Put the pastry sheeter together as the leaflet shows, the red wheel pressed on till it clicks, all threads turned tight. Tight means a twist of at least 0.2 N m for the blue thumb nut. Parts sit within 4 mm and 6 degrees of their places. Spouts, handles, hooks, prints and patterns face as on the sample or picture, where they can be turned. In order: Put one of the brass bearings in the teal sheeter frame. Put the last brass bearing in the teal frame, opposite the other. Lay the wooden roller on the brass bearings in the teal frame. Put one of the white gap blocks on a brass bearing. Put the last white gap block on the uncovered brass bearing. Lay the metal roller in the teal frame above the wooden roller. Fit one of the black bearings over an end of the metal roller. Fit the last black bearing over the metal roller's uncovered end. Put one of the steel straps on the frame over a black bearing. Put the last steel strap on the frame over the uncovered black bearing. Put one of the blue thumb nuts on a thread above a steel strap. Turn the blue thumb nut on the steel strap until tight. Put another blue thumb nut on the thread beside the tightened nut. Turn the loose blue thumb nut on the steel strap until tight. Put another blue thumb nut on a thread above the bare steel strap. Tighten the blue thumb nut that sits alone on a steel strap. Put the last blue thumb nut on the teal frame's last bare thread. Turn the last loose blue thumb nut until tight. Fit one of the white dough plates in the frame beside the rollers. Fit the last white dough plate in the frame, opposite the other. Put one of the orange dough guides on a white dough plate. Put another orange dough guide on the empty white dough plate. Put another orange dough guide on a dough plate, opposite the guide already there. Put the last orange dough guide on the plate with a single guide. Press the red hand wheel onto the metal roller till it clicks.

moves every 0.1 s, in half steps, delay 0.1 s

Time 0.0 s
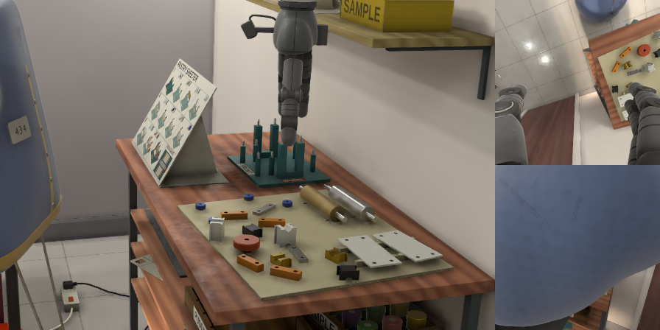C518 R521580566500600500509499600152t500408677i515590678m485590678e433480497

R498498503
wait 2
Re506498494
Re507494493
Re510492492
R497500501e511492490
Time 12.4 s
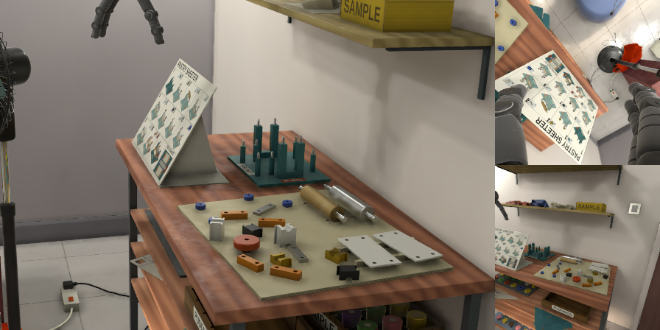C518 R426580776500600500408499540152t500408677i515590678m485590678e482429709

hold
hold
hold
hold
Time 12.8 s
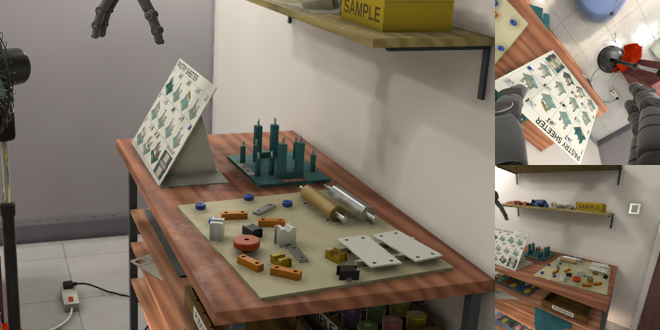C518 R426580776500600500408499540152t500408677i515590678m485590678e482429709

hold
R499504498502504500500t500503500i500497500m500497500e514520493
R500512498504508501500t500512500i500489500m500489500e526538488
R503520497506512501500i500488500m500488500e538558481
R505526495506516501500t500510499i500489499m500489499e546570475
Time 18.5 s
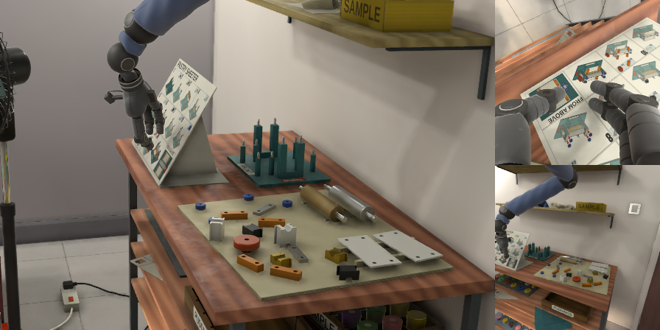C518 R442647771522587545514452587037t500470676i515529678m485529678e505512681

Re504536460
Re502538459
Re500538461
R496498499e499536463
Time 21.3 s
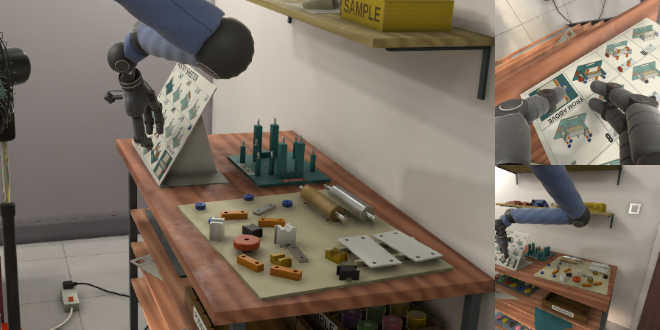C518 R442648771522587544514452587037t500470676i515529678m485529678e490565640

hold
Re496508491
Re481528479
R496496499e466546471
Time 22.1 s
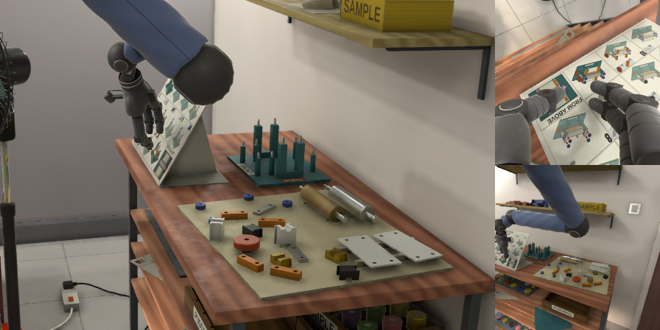C518 R442647771521587544514452587037t500470676i515529678m485529678e480577633

R498498500500500498500e445554472
Re441554472
R496496499e436554475
Re431554478
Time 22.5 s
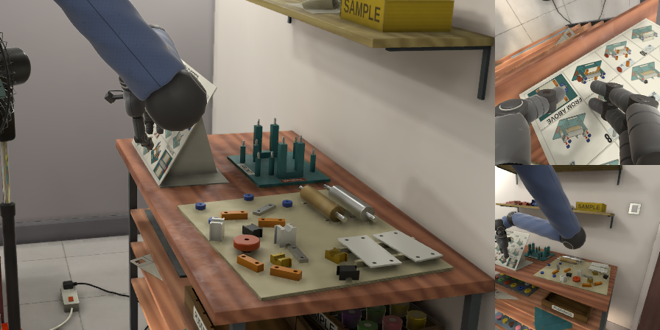C518 R442648771521587545514452587037t500470676i515529678m485529678e468589628

Re428552482
R498496501e428550484
Re425548485
Re424544489
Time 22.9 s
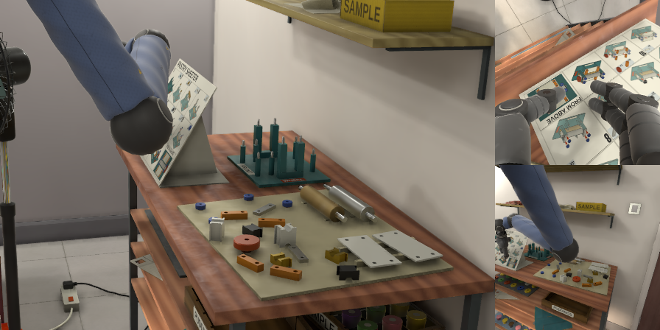C518 R442647771521587545514452587037t500470676i515529678m485529678e452601625

Re424542491
Re424538491
Re425534493
Re431528495
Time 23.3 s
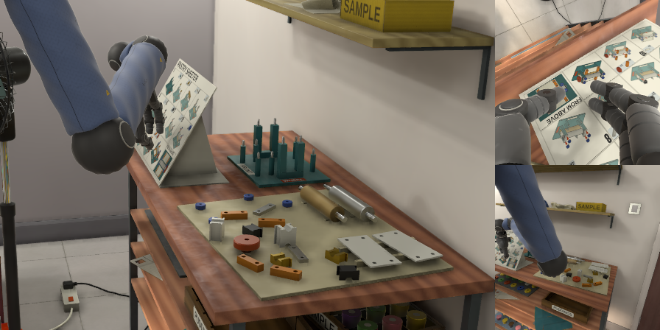C518 R442648771521587544514452587037t500470676i515529678m485529678e433611623

Re433526497
Re437522496
R498494501e441518497
Re447516497
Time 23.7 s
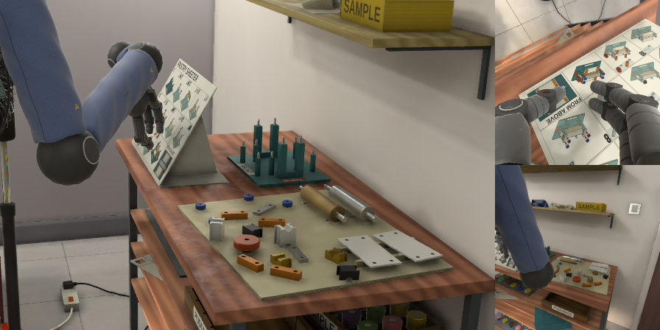C518 R442648771521587544514452587037t500470676i515529678m485529678e416617624

Re453512496
Re458512495
Re460510496
Re464506495
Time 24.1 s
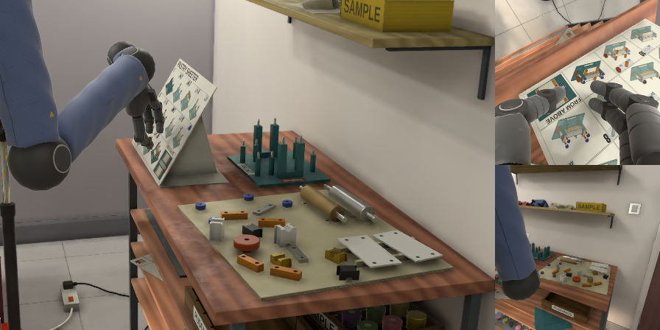C518 R442648771521587544514452587037t500470676i515529678m485529678e402621624

Re466504495
Re470504494
Re472504495
Re474504495
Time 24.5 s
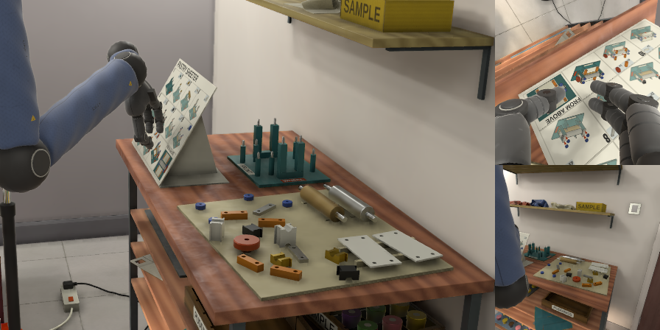C518 R442648771521587544514452587037t500470676i515529678m485529678e392623625

hold
hold
hold
hold
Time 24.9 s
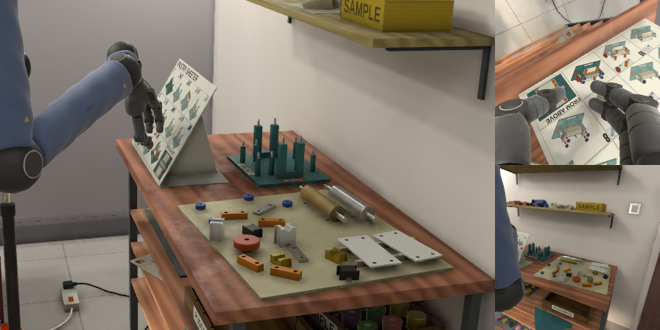C518 R442647771522587544514452587037t500470676i515529678m485529678e388623625

hold
hold
R498498483500508500500
R503498466500516498500
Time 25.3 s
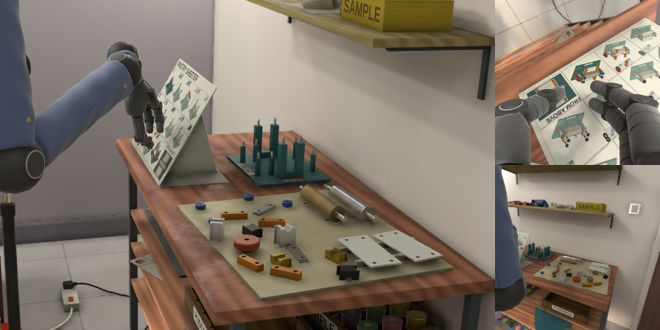C518 R442647771522587544515452586037t500470676i515529678m485529678e389623624

R510496447499524498500
R514496431496530499500
R518494422495534503500
R525490418493534504500
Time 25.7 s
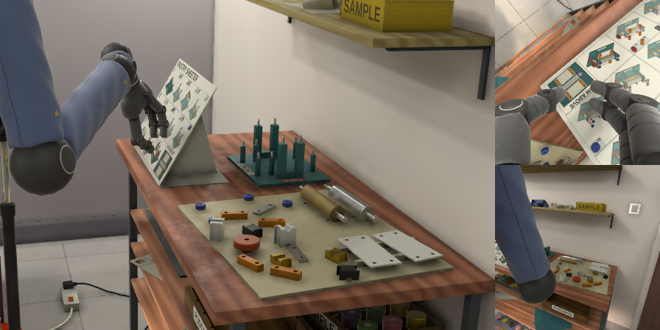C518 R445647758531587537531453583037t500470676i515529678m485529678e407618610

R536490414492534508500
R547490413491534510500
R553494413489534510500
R561494415489532510500
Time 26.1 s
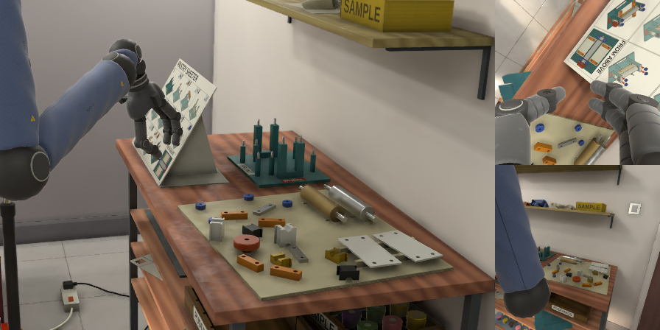C518 R454646740532591525553461575037t500470676i515529678m485529678e397619604

R569498415492530508500
R569500417492526508500
R573500416492524508500
R570500419492524508500
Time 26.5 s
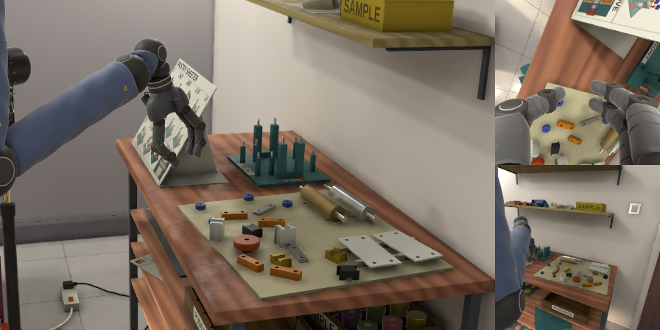C518 R469646721529595514570469564037t500470676i515529678m485529678e380622609

R570502419492524506500
R573502416492522506500
R571504415492520508500
R569504415492518508500
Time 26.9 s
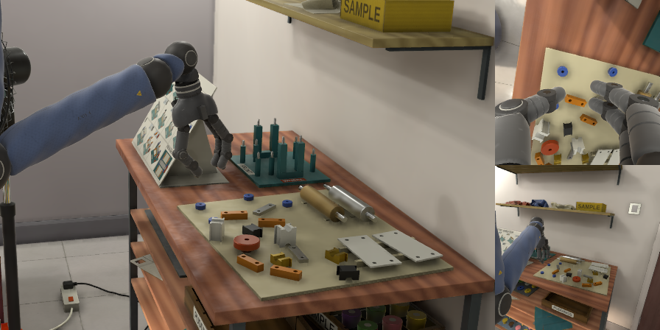C518 R484647704524597505582477553037t500470676i515529678m485529678e375623618

R567504414492516506500
R564506411494514507500
R561506408494514507500
R557508407496512509500
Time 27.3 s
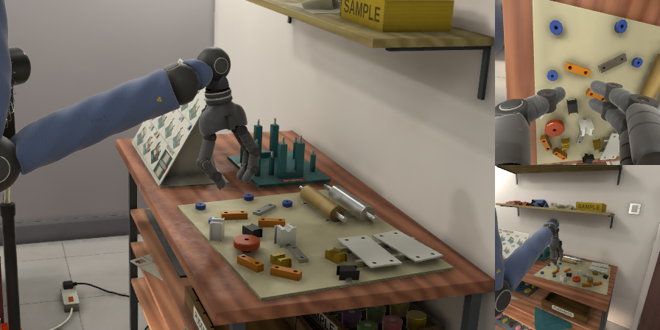C518 R499648685518598500589484544037t500470676i515529678m485529678e378624625

R553508404498510510500
R550510401498508508500
R545510398500506508500
R541510397502506509500
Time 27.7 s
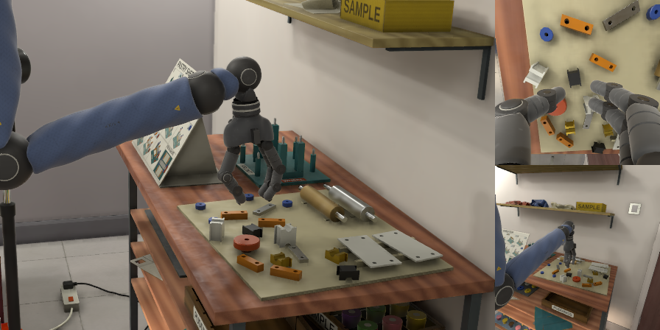C518 R510651665511599498592491537037t500470676i515529678m485529678e383624632

R538514398502506509500
R535516397500504506500
R529520404500504506500
R521522417500504508500
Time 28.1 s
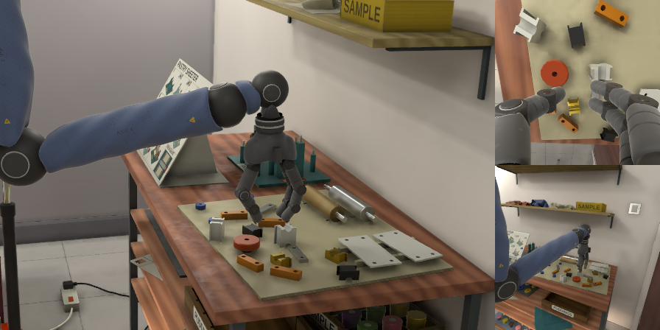C518 R519654644504600500594496533037t500470676i515529678m485529678e389623637

R514518438499502506500
R509512457497500503500
R501506480
R498500491
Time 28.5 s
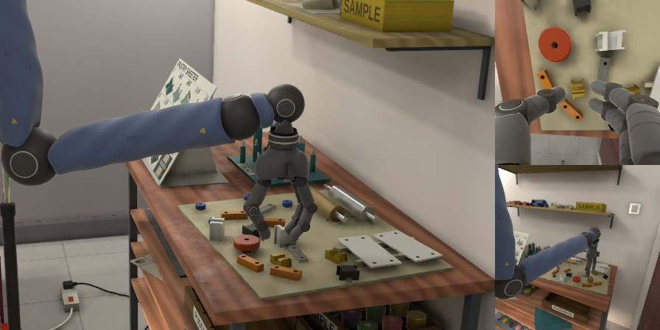C518 R522657632500600500595500532037t500470676i515529678m485529678e395623637

hold
hold
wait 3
R500498500
hold
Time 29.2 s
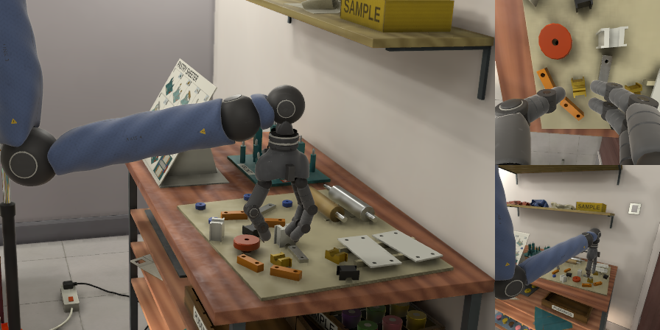C518 R522658632500600500595500532037t500470676i515529678m485529678e395623636

hold
hold
R498506500
R498518500
R499530498
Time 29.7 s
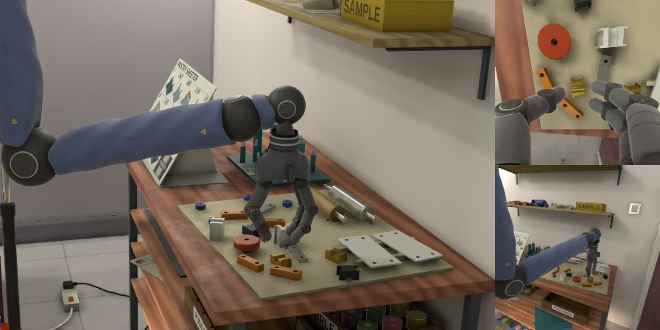C518 R523658632500600500595500532037t500470676i515529678m485529678e395623636

R499534498
R499530498
R496524499
R496520499
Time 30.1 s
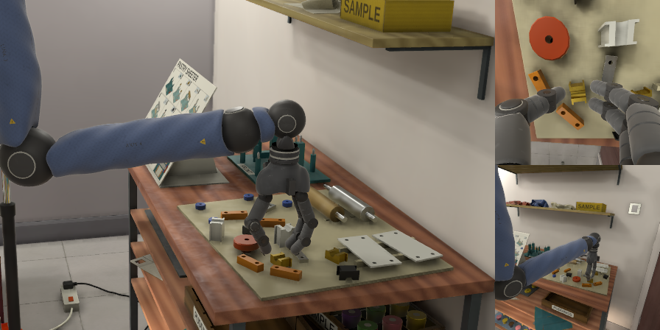C518 R523666631500600500595500532037t500470676i515529678m485529678e394623635

R498516500
R498508500
hold
R498498500
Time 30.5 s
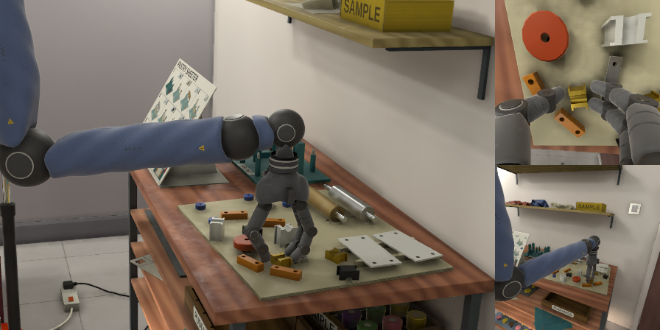C518 R523670631500600500595500532037t500470676i515529678m485529678e393623635

Rt500505500i500495500m500495500
hold
Ri500495500m500495500
Rt500504500i500495500m500500499
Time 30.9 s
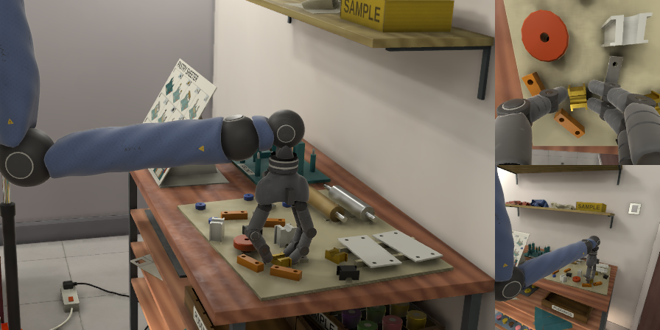C518 R523670631500600500595500532030t500474676i515525678m485526678e393623635

Rt500504500i500495500m500501500
Rt500499500i500495500
Rt500501500i500499500
Rt500504499i500497499m500497500
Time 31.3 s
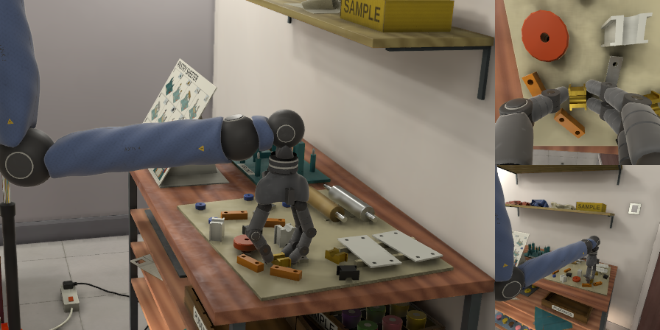C518 R523670631500600500595500532027t500475677i515521678m485526678e393623635

Rt500510497i500495498m500494498
Rt500512496i500492497m500492497
Rt500510496
Rt500510496i500491497m500493498
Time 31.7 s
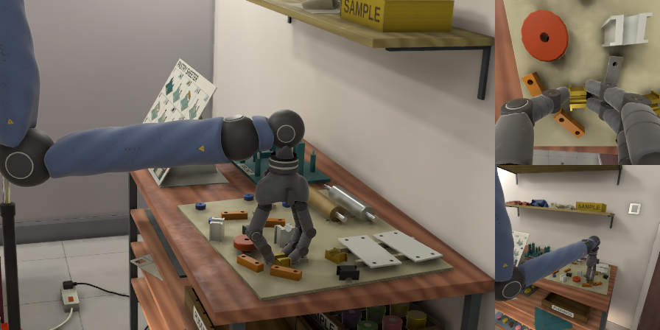C518 R523670631500600500595500532023t500477676i515521678m485524677e393623635

hold
Rt500510497
hold
R498488500
